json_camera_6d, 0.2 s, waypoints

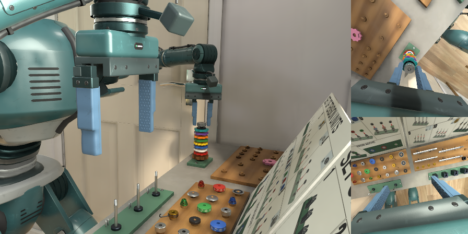R -67 19 380, -2 98 19, -41 16 -90, 110. L 82 15 942, -3 98 19, -100 -3 2, 33. Base. Camera 326, 2 -98 -19
{"right": {"position": [-0.067, 0.019, 0.380], "rotation": [0.913, 0.092, -0.397, -0.407, 0.164, -0.898], "gripper": 0.110}, "left": {"position": [0.082, 0.015, 0.942], "rotation": [-0.022, 0.184, -0.983, -0.999, -0.034, 0.016], "gripper": 0.033}, "base": [0.000, 0.000, 0.000]}

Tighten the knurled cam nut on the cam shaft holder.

{"right": {"position": [-0.067, 0.019, 0.380], "rotation": [0.913, 0.092, -0.397, -0.407, 0.164, -0.898], "gripper": 0.110}, "left": {"position": [0.082, 0.015, 0.942], "rotation": [0.296, 0.190, -0.936, -0.955, 0.022, -0.297], "gripper": 0.015}, "base": [0.000, 0.000, 0.000]}
